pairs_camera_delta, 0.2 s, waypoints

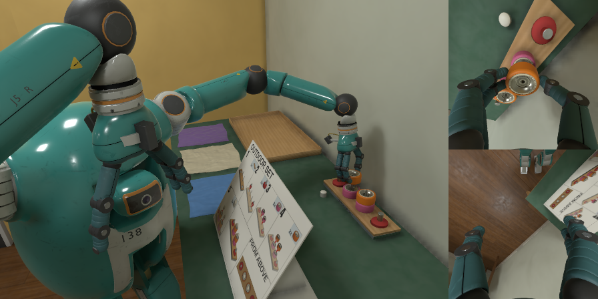R -109 82 441, 9 90 43, 57 -41 71, 126, tips 0 -75 146, 12 74 147, -12 74 147. L 422 82 1050, 20 94 29, 77 -34 55, 49, tips 0 34 145, 12 -32 147, -12 -33 147. Base. Camera 667, -9 -90 -43

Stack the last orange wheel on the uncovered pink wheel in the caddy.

R: position x=+0 y=+0 z=+0 rotation rx=-0.3 ry=+0.3 rz=-0.6 | L: position x=+0 y=+7 z=+4 rotation rx=+0.3 ry=+0.6 rz=+0.2 grip=-14 thumb thumb_x=+0 thumb_y=-9 thumb_z=-2 index index_x=+0 index_y=+7 index_z=-1 middle middle_x=+0 middle_y=+8 middle_z=-1 | base forward=+0 left=+0 turn_left=+0.0
